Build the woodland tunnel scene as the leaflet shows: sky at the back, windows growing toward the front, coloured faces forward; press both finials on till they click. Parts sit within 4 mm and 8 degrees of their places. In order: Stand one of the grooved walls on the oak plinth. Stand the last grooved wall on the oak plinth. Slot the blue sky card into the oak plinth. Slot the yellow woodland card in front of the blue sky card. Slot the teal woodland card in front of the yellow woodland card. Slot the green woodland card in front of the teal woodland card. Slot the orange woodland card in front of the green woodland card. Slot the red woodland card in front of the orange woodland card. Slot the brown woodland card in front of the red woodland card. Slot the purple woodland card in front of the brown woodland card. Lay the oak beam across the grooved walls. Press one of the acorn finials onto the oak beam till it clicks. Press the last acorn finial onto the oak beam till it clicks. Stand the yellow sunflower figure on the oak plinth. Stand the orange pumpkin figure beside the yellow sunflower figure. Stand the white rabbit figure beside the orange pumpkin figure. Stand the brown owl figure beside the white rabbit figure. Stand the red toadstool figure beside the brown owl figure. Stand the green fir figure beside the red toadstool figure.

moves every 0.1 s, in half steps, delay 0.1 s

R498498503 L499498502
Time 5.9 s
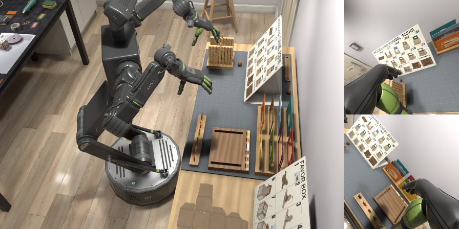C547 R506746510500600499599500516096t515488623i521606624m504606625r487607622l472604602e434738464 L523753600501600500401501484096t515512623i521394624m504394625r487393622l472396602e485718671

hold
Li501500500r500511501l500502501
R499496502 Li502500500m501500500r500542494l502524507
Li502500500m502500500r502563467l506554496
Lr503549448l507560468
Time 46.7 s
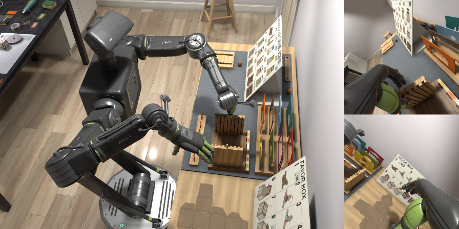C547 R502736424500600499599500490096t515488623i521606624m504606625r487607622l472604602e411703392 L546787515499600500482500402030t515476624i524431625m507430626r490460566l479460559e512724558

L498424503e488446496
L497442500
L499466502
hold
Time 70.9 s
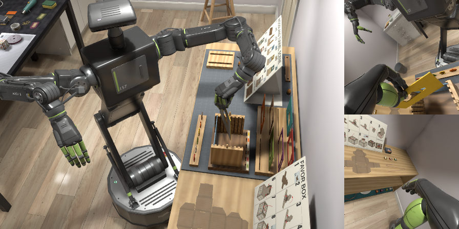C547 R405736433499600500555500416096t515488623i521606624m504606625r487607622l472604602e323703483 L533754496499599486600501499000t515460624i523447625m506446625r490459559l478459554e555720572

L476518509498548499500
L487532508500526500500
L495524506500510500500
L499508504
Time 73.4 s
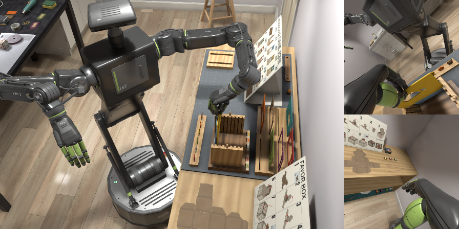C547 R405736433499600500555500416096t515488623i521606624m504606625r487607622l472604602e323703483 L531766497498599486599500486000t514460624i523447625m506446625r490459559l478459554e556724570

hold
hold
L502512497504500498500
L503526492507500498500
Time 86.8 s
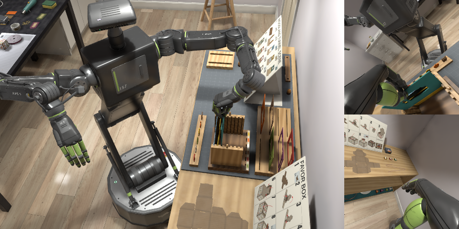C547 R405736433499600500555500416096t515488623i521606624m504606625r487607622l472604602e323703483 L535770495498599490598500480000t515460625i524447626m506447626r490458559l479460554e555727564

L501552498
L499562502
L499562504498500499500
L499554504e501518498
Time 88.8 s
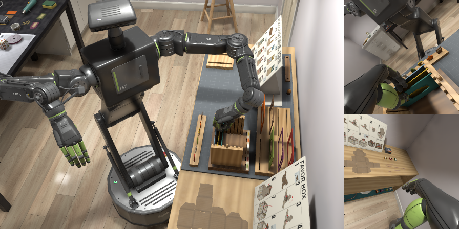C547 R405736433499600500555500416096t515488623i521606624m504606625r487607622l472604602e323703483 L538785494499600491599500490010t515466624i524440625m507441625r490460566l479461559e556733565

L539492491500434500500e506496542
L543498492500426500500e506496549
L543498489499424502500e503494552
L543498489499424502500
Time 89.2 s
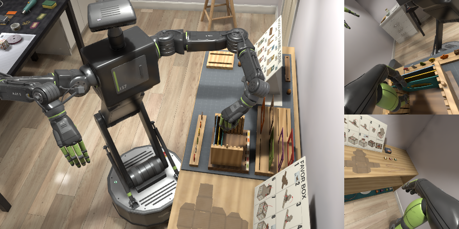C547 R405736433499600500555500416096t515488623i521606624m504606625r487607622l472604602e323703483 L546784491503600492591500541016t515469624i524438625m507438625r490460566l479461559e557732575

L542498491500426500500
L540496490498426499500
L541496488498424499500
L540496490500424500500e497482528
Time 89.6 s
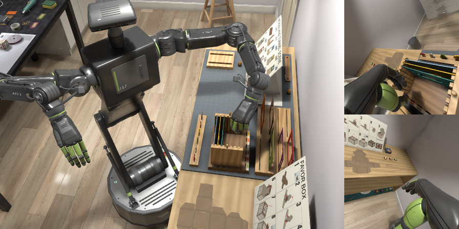C547 R405736433499600500555500416096t515488623i521606624m504606625r487607622l472604602e323703483 L556784489507600495555500583016t515469624i524438625m507438625r490460566l479461559e557731584

L540498490500424500500
L541496488498424499500
L541498488498426499500
L538498489500426500500
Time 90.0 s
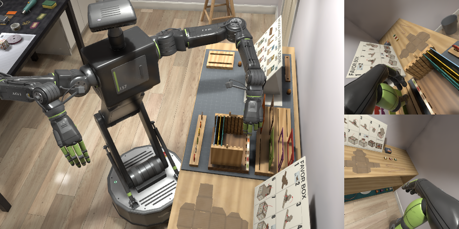C547 R405736433499600500555500416096t515488623i521606624m504606625r487607622l472604602e323703483 L565784486509600499503501600016t515469624i524438625m507438625r490460566l479461559e556728586

L538498489500424500500
L541498488500424500500
L542498487500424500500e498480456
L544498488501424498500
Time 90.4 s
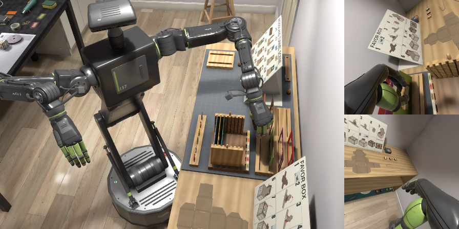C547 R405736433499600500555500416096t515488623i521606624m504606625r487607622l472604602e323703483 L574784483507600503449501586016t515469624i524438625m507438625r490460566l479461559e556725579

L543496489501424498500
L541498488501424498500
L541498488501426498500
L540498490501428498500e483490422
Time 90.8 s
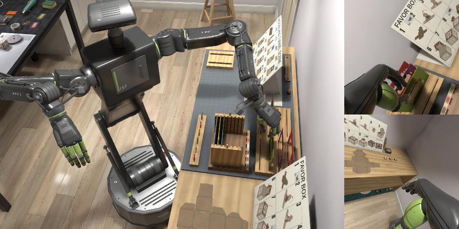C547 R405736433499600500555500416096t515488623i521606624m504606625r487607622l472604602e323703483 L583784481505600506412501547016t515469624i524438625m507438625r490460566l479461559e555723566

L530510493501442498500e483496432
L517526498501468498500e491512456
L506532502501486498500
L500516503
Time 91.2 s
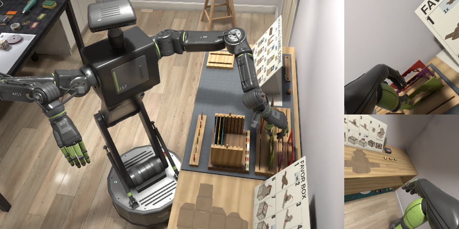C547 R405736433499600500555500416096t515488623i521606624m504606625r487607622l472604602e323703483 L588788479503600508402501520016t515469624i524438625m507438625r490460566l479461559e553724556

L499502502500500500500
hold
hold
L500516503
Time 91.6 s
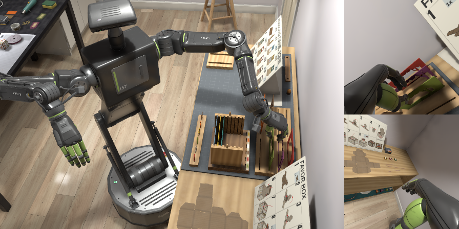C547 R405736433499600500555500416096t515488623i521606624m504606625r487607622l472604602e323703483 L588789479503600508402502519016t515469624i524438625m507438625r490460566l479461559e553724556

L500532503t500499500m500501500
L500536503t500495499i500502499m500503499r500499499l500500499
L500530503t500499500i500501500m500501500r500499500l501500500
L498518503t500496499i500502500m500502499r500500499l500500499
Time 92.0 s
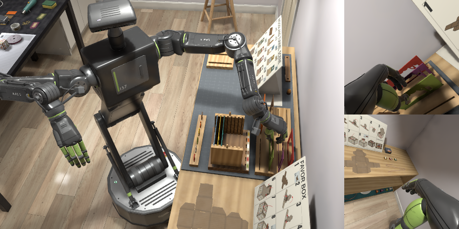C547 R405736433499600500555500416096t515488623i521606624m504606625r487607622l472604602e323703483 L588795479503600509402501519012t515466624i524439625m507440625r490460566l478461559e553728555

Lt500501500i500501500m500499500r500500501l500500501
hold
L500498503t500498501i500504501m500504501
Li500504501m500504501
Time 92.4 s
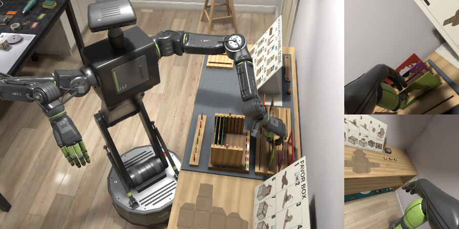C547 R405736433499600500555500416096t515488623i521606624m504606625r487607622l472604602e323703483 L588797479503600508402502519011t515466624i524440625m507439625r490460566l478461560e553728555

Lt500496500i500505500m500505500
Lt500495500i500507500m500506500
Lt500495500m500506500
Lt500495500
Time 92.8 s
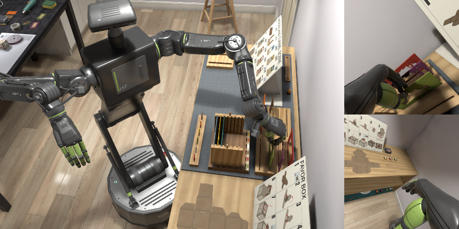C547 R405736433499600500555500416096t515488623i521606624m504606625r487607622l472604602e323703483 L588797479503600508402502519000t515462625i524446627m507446626r490460566l478461560e553728555

Lt500496498i499504498m499502498r500500499l501500499
Lt501493497i499504498m499502498r500500497l501500497
hold
L499494502t501493498i500501499r500500497l500500497
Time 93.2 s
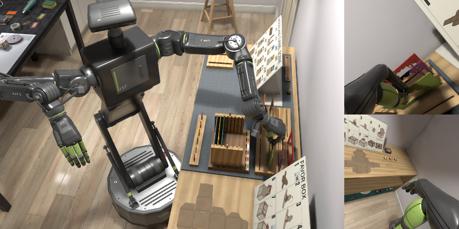C547 R405736433499600500555500416096t515488623i521606624m504606625r487607622l472604602e323703483 L588797479503600508402502519000t515462625i524450626m506448625r490460564l479461558e553728555

L499472502r500500497
L499444502r500500497l500500498
L498410503499504502500e498456513
L495390504502510501500r500499498l500499498
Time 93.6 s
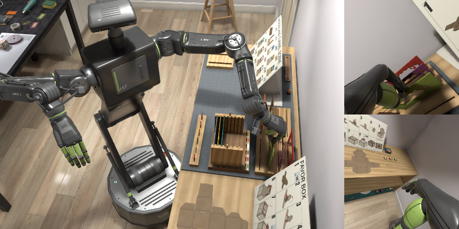C547 R405736433499600500555500416096t515488623i521606624m504606625r487607622l472604602e323703484 L588790479503600508402501520000t515463625i524450625m506448625r490460561l479460555e553723557

L489376504502520501500
L480378507500532500500
L473392513500548500500
L465408514502562501500e503474557
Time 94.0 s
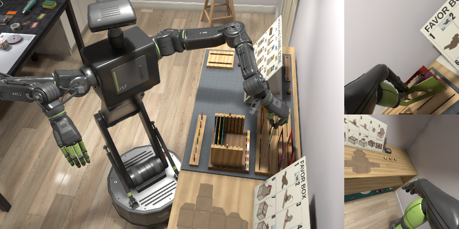C547 R405736433499600500555500416096t515488623i521606624m504606625r487607622l472604602e323703483 L584762481505600508410501543000t515463625i524451625m506447625r490459559l478460554e553715565

L462434514500570500500e504486558
L459458515500572500500
L459480515500572500500
L459490515500574500500
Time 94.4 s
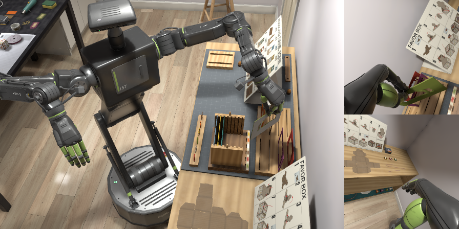C547 R405736433499600500555500416096t515488623i521606624m504606625r487607622l472604602e323703483 L576752483509599506438501578000t514463625i524451625m506447625r490459559l478460554e554714577

L460498517500574500500i500499500r500499499
L460498517500574500500
L461500516500572500500e503514520
L459500515500572500500
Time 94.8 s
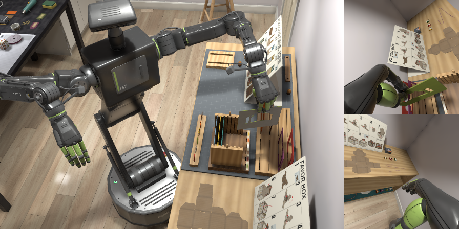C547 R405736433499600500555500416096t515488623i521606624m504606625r487607622l472604602e323703483 L567751486511599500495501600000t514462625i523451625m506447625r490458559l478460554e555719584

L459500515500572500500
L461500516500572500500
L461498516498572499500
L459498515498574499500
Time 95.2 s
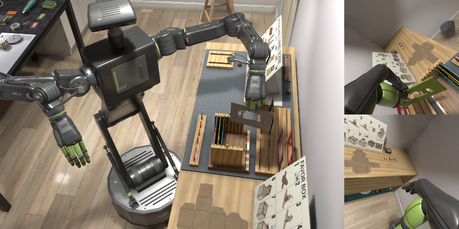C547 R405736433499600500555500416096t515488623i521606624m504606625r487607622l472604602e323703483 L558751489511599494546501589000t514462625i523451625m506447625r490458559l478460554e556722584

L459500515501574498500e500502473
L459500515501574498500e499496464
L459498515498574499500e499496462
L459498515498574499500
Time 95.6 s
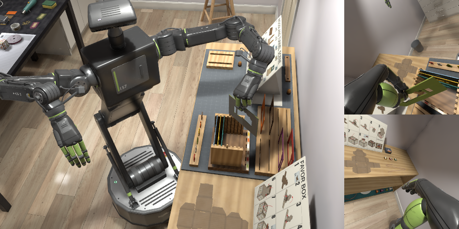C547 R405736433499600500555500416096t515488623i521606624m504606625r487607622l472604602e323703483 L550752492507599488586500551000t514462625i523451625m506447625r490458559l478460554e556722577

L459498515498572499500
L459500515500572500500
L462508514500568500500
L466516512498562499500
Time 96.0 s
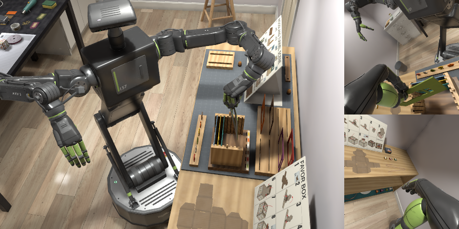C547 R405736433499600500555500416096t515488623i521606624m504606625r487607622l472604602e323703483 L542752494501599486600500507000t514462625i523451625m506447625r490458559l478460554e555723568

L478530509500540497500e497506480
L490540507501518498500e500508493
L496528505
L500510503
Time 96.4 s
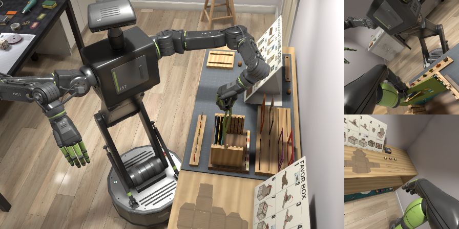C547 R405736433499600500555500416096t515488623i521606624m504606625r487607622l472604602e323703483 L538759495498599486598499481000t514462625i523451625m506447625r490458559l478460554e555725565

L500498503500500500500
hold
hold
hold
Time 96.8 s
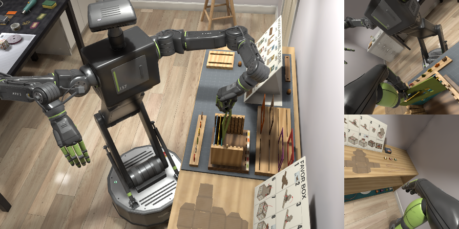C547 R405736433499600500555500416096t515488623i521606624m504606625r487607622l472604602e323703483 L538759495498599486598499481000t514462625i523451625m506447625r490458559l478460554e555725565

L499500502499494502500
L499502502497488500500
L499504504497486500500
L498502506496486502500
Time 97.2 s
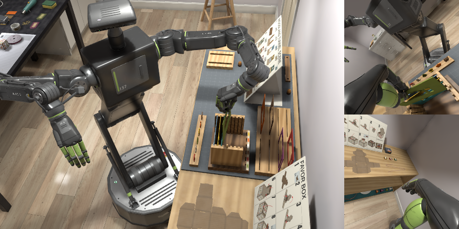C547 R405736433499600500555500416096t515488623i521606624m504606625r487607622l472604602e323703483 L538760495499599485599499488000t514462625i523451625m506447625r490458559l478460554e556726568

L499502504496486502500
L498502503497488500500
L498502503499492502500
hold
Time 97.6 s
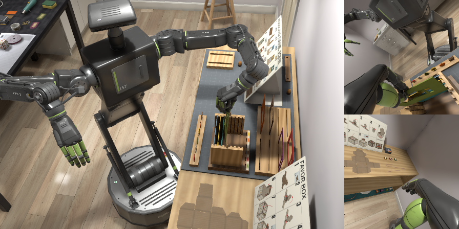C547 R405736433499600500555500416096t515488623i521606624m504606625r487607622l472604602e323703483 L538761495499599483600500496000t514462625i523451625m506447625r490458559l478460554e556727571

hold
hold
L502498501
hold
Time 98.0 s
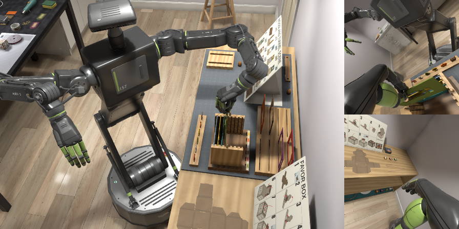C547 R405736433499600500555500416096t515488623i521606624m504606625r487607622l472604602e323703483 L538761495499598483600501497000t514462625i523451625m506447625r490458559l478460554e556727571

hold
L499500502
L499504502
L500510503
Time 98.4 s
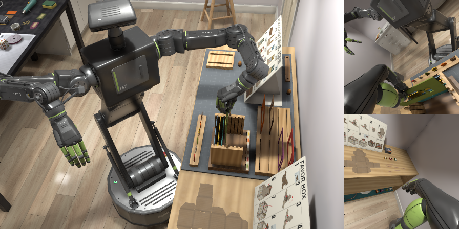C547 R405736433499600500555500416096t515488623i521606624m504606625r487607622l472604602e323703483 L538761495499598483600501497000t514462625i523451625m506447625r490458559l478460554e556727571

L499510504
L499508504
L500504507
L501502508
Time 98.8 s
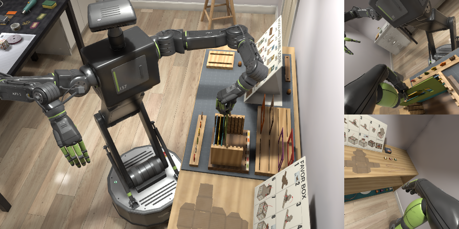C547 R405736433499600500555500416096t515488623i521606624m504606625r487607622l472604602e323703483 L538763496499599483600501496000t514462625i523451625m506447625r490458559l478460554e557728572

L501502506
L500506503
L499510502
L499512502
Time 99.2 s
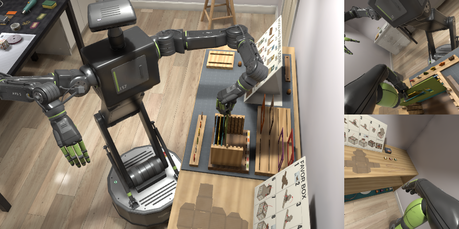C547 R405736433499600500555500416096t515488623i521606624m504606625r487607622l472604602e323703483 L538765496499598483600501497000t514462625i523451625m506447625r490458559l478460554e557729572

L499506502501500498500
L499500502
hold
hold
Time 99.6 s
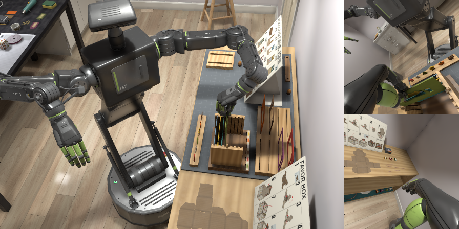C547 R405736433499600500555500416096t515488623i521606624m504606625r487607622l472604602e323703483 L538766496499599483600500497000t514462625i523451625m506447625r490458559l478460554e557729572

L502512497503500500500
L504526491507500500500
L504538491507500500500e498504476
L504542495506500499500
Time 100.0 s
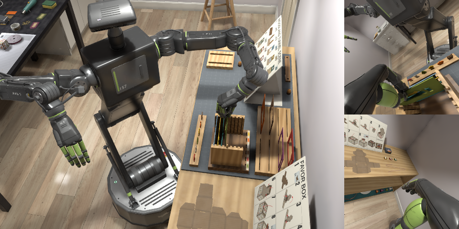C547 R405736433499600500555500416096t515488623i521606624m504606625r487607622l472604602e323703483 L539770495499599487600501497000t514462625i523451625m506447625r490458559l478460554e556730569

L503552500503500500500
L500562503
L499560504499500502500
L500552503
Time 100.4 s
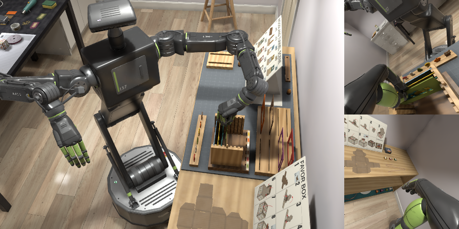C547 R405736433499600500555500416096t515488623i521606624m504606625r487607622l472604602e323703484 L539784494498599489600501497000t514462625i523451625m506447625r490458559l478460554e557735568

L499540502
L499526502500500500500t501494498i501498501
L502512501t500498499i500499500m500501499
L504502501t500501500m500499500
